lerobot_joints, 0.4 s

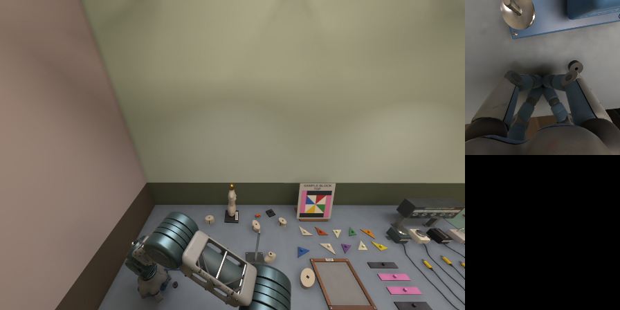R joints -44 -34 55 92 0 33 -146, 267 528 23, 0 0 -100, -72 -69 0, 7, tips 0 -13 157, 13 0 157, 0 13 157, -13 0 157. Torso joints 573. Base. Camera 29 175 868, 85 11 -51, 13 -99 0
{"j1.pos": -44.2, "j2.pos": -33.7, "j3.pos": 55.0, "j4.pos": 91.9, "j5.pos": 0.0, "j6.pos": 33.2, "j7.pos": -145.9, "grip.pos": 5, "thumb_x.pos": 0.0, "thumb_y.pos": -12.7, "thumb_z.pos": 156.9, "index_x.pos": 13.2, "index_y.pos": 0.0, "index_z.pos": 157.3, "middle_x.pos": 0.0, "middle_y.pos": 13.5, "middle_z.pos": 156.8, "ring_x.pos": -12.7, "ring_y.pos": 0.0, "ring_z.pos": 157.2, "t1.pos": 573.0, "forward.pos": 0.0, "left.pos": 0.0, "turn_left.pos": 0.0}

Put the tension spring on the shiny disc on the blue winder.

{"j1.pos": -43.9, "j2.pos": -34.2, "j3.pos": 51.8, "j4.pos": 93.0, "j5.pos": 0.0, "j6.pos": 35.3, "j7.pos": -145.8, "grip.pos": 0, "thumb_x.pos": 0.0, "thumb_y.pos": -9.7, "thumb_z.pos": 155.6, "index_x.pos": 7.5, "index_y.pos": 0.0, "index_z.pos": 154.4, "middle_x.pos": 0.0, "middle_y.pos": 8.2, "middle_z.pos": 154.2, "ring_x.pos": -6.8, "ring_y.pos": 0.0, "ring_z.pos": 154.6, "t1.pos": 573.1, "forward.pos": 0.0, "left.pos": 0.0, "turn_left.pos": 0.0}
